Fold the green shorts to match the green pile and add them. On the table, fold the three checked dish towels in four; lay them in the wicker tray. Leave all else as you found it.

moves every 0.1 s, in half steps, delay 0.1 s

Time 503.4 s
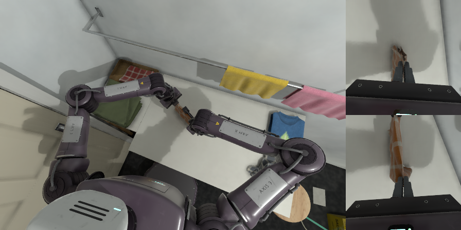C571 R516710311501593536571474565002e575617254 L489713341523596514575474561004e404628311

R515498519504492495500 L507496514504492495500
R506498508
L498498499501498498500
hold
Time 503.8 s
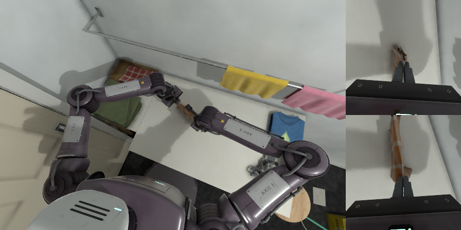C571 R520710315502592538567471568002e577617252 L491713344525595517571470564004e404629311

hold
hold
hold
hold
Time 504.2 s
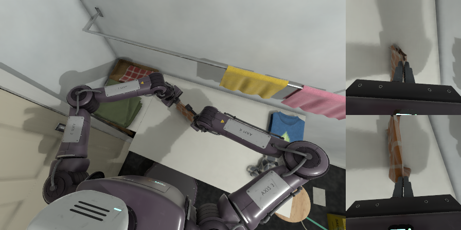C571 R520710315502592538567471568002e577617252 L491713344525595517571470564004e404629311

R496498499
hold
hold
hold
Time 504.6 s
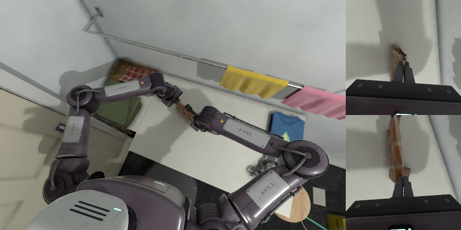C571 R519710315502592538567471568002e576617252 L491713344525595517571470564004e404629311

hold
hold
hold
hold
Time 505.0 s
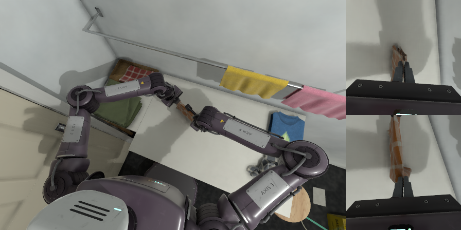C571 R519710315502592538567471568002e576617252 L491713344525595517571470564004e404629311

hold
hold
hold
hold
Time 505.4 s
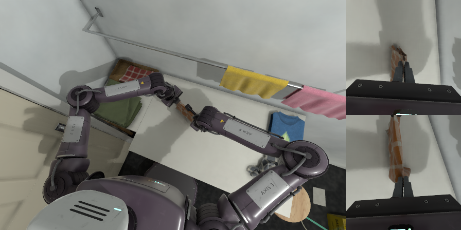C571 R519710315502592538567471568002e576617252 L491713344525595517571470564004e404629311

hold
hold
hold
hold
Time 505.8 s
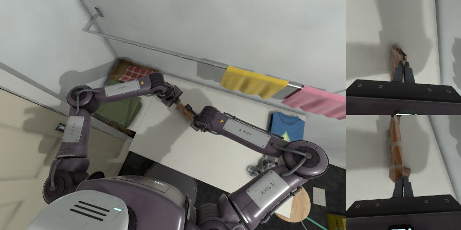C571 R519710315502592538567471568002e576617252 L491713344525595517571470564004e404629311

hold
R494506492 L492508493
R488516487503500497500 L486518485501500498500
R480522480504498495500 L480524480504500495500
R474524475504498495500 L476524473505500494500
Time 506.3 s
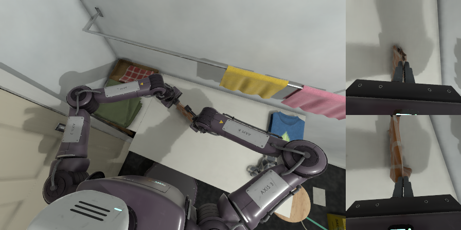C571 R519711315502592538567470568002e576618253 L490714343525595517571470564004e403630311

R470522471505500494500e480510525 L471522469505500494500
R469520468505500494500e477508530 L469520468505500494500
R471520469505500494500e475512529 L470520471504500495500
R472522471504500495500e475516529 L472522471504500495500
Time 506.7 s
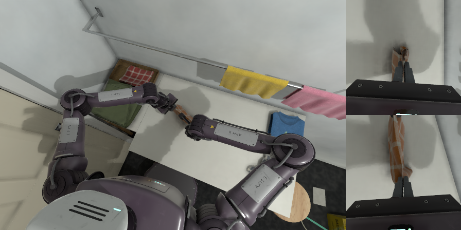C571 R513717308506591542565465567002e572620258 L484720337529593521569464563004e393633310

R474524472504500495500e472518529 L474524472504500495500
R474524472505500497500e474520527 L474524472505500497500
R474528472505500497500 L474526472505500497500
R476528473504500495500 L476526473504500495500
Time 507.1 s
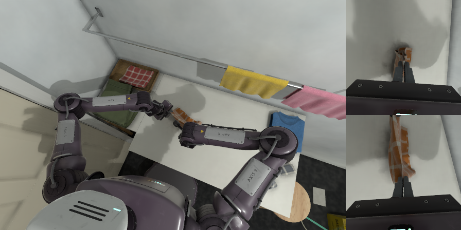C571 R507722303509589545564460566002e566624264 L478725331532592524568460561004e385637307

R476528473504500495500 L477530475504500495500
R476528473 L477530475504500495500e477508490
R477530475503500497500 L477530475e479510490
R479532476504500495500 L479530476503500497500e479516487
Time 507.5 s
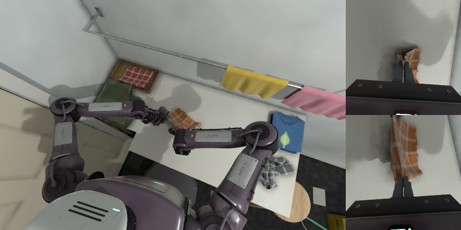C571 R501729297511587548563457565002e559631270 L473732325534590527567456560004e379639305

R477532475 L477532475503500497500
R479532476503500497500 L477532475504500495500
R479532476 L480532477
R480532477503500497500e464534511 L480532477501500498500
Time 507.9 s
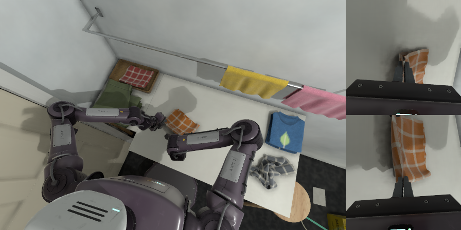C571 R496736292513586549562454564002e551639274 L468739321536589529566454559004e374643302

R486526480e471524509 L486524483
R491516486 L491516486501500498500
R495506493 L495508493
R498502496
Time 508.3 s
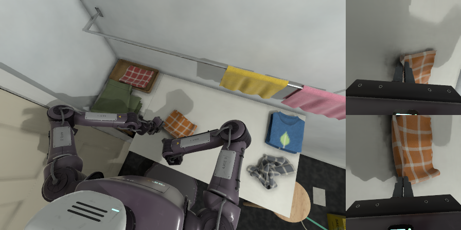C571 R493742289514585550561453563002e545645276 L464745317537588530565452559004e371646300

hold
hold
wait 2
R503498497
hold
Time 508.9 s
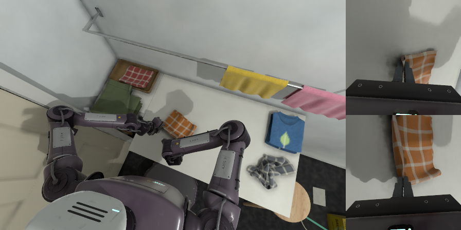C571 R493743288514585550561453563002e544646276 L464745317538588530565452559004e371646299

hold
hold
R509486508 L509486508
R520470517 L518472519
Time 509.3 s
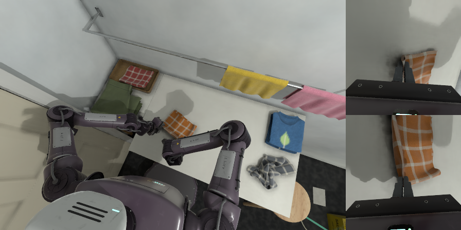C571 R493742288514585550561453563002e545645276 L464745317538588530565452559004e371646299

R527458526 L529458528
R530450529 L533450532
R532446530e542444486 L533444532e528474519
R533446529 L532444530
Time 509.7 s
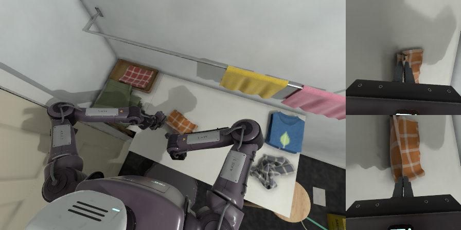C571 R499733295514585550561453563002e552637274 L470736323537588529565452559004e374643302

R532444530503500500500 L532444528503498500500
R533442529504498498500 L532442528504498498500
R534442527510496495500 L533442526507498495500
R533442526514496493500e527462476 L533442523511496494500
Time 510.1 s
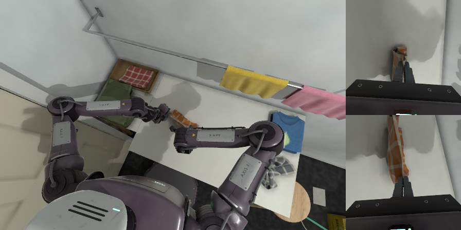C571 R507720302514584552560451563002e561626269 L477723330538587532564450558004e379638305

R533440526514494493500e528458474 L533440520512496492500
R534438525512494492500 L531438522514496491500
R534438522514494493500 L531438522514496491500
R534438522514494493500 L530438521512494492500e516478509
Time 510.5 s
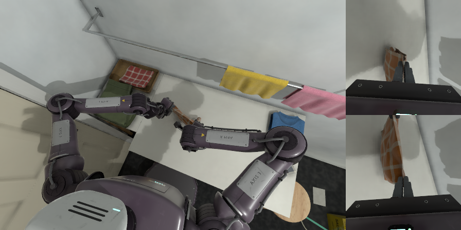C571 R514707308516578561555442560002e568617262 L484711335542581541559442555004e382634307

R533438523514494493500 L530436521512494492500e519474509
R530438523514494493500 L528436519512496492500
R527436524514494493500 L525436520512496492500
R526434522515496492500e524478454 L523436520515494492500
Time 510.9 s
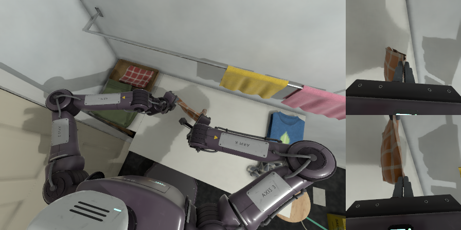C571 R522694313516570569549433556002e576612251 L491697340545574549553433552004e385629308

R524434521515496492500e520482459 L521434521515494492500
R523434523514494491500e520486456 L520434520514494491500
R521434524514494491500e518490458 L520434520514494491500
R521432524515494492500e516494461 L520432520514494491500
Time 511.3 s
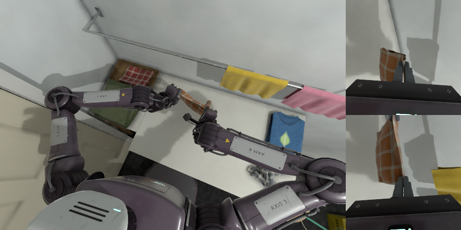C571 R528679319517561577542425551002e581608241 L496682345547566559547425547004e388625309

R520430523515494492500e514494459 L518432519514494491500
R518434519514496491500 L515434516515496492500
R514446515511496494500 L511448512511496494500
R506462511507498495500 L506462508507496495500
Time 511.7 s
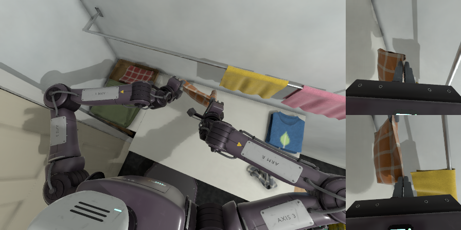C571 R532665324517552583535418544002e584606232 L500668349549556567540418540004e390621309

R503480505505498497500 L502480504
hold
R497498497500500500500 L498498499501500498500
hold
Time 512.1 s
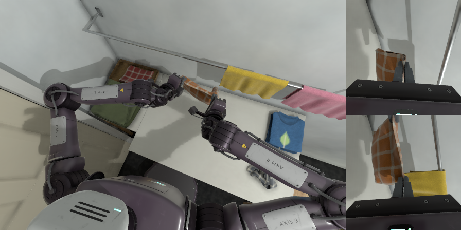C571 R534662325517550585534416542002e585607229 L501665351549555568538416539004e391620309

hold
hold
hold
R496500499
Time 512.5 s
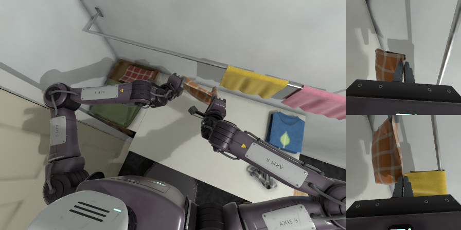C571 R533662325517550585534416543002e585606229 L501665351549554568538416539004e391620309

R494498498
hold
L497498497
hold
hold
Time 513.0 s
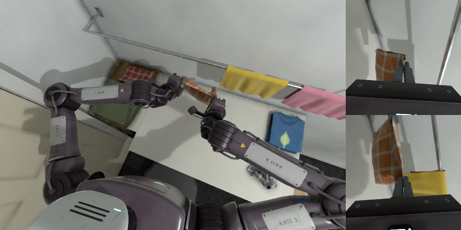C571 R533662325517550585534416543002e585606229 L501665351549554568538416539004e391620309

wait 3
Le506478500
Le507454495
Le512440492
L498498496e515436489
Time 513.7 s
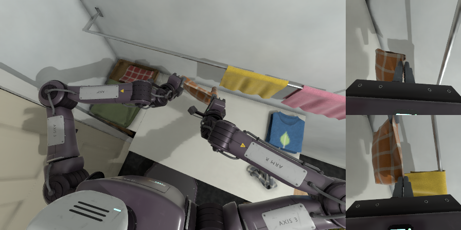C571 R533662325517550585534416543002e585606229 L501665351549554568538416539004e392615309

Le517436486
Le523438483
Le526438480
Le528440477
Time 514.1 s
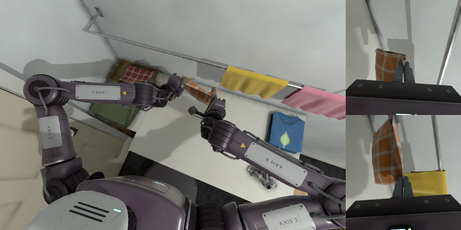C571 R533662325517550585534416543002e585606230 L502665350549554568538416539004e396600305

Le531442474
Le524462481
L496498499
hold
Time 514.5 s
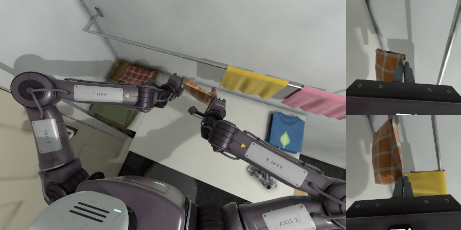C571 R533662325517550585534416543002e585606230 L502665350549554568538416539004e401588300

hold
hold
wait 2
R497498497
hold
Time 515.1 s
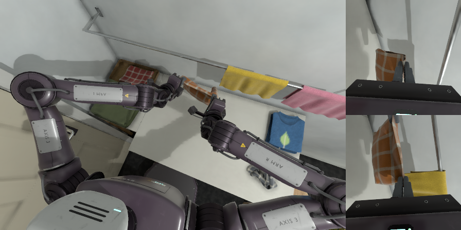C571 R533662325517550585534416543002e585606230 L501665351549554568538416539004e401588300

B500500503
B501503515
B503506533
B504508548
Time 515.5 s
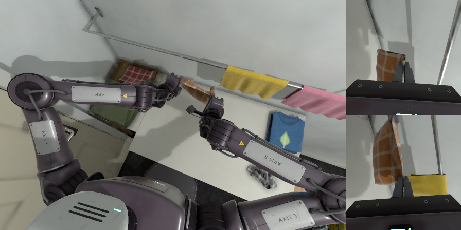C571 R529662327514550586533416543002e584606232 L497665352546554570537416540004e399588299

B504510556
B504510556
B503508549
B502506534
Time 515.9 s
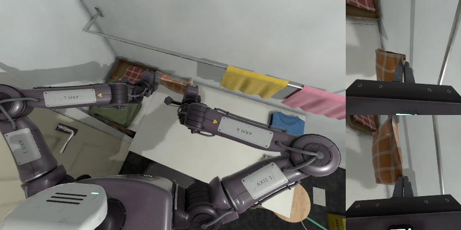C571 R503662341500550587525416549002e574606255 L466665360535554577529416546004e381588291

B501503515
hold
hold
hold
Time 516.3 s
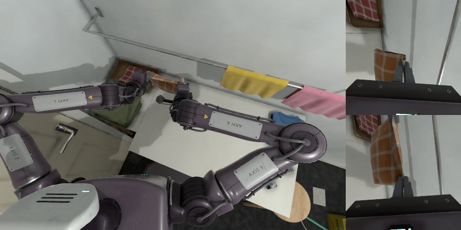C571 R496662343496550587523416549002e570606263 L460665360531554578528416547004e374588287

hold
hold
hold
hold
